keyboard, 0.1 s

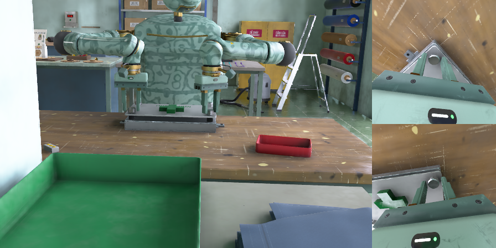R -186 299 1458, 0 100 1, -100 0 -4, 36. L 91 298 1445, 0 100 0, -84 0 -54, 36. Base. Camera 377, 1 24 97, 100 -2 0

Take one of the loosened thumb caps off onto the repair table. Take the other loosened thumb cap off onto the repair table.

R> f1 s1 e13 L> e13
